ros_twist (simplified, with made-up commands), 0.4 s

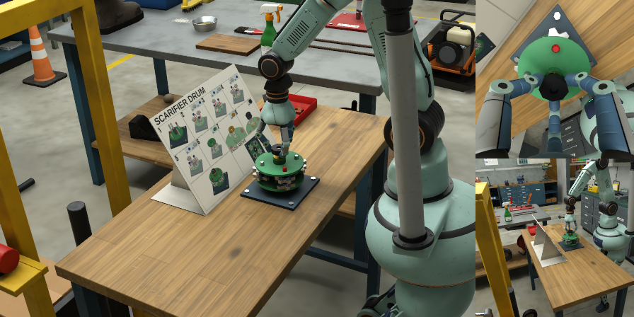R 338 7 133, 0 0 -100, -95 -30 0, 36, tips 0 -26 146, 21 13 146, -23 13 146. Base. Camera -364 1314 975, 47 -73 -50, -86 -51 -7

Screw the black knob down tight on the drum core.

twist: {linear: {x: 0.000, y: -0.002, z: 0.000}, angular: {x: -0.02, y: -0.01, z: -0.07}}
gripper: {position: 0.033}
thumb: {thumb_x: 0.000, thumb_y: -0.043, thumb_z: 0.017}
index: {index_x: 0.052, index_y: 0.027, index_z: 0.026}
middle: {middle_x: -0.049, middle_y: 0.036, middle_z: 0.023}
cmd_vel: {linear: {x: 0.000, y: 0.000}, angular: {z: 0.000}}
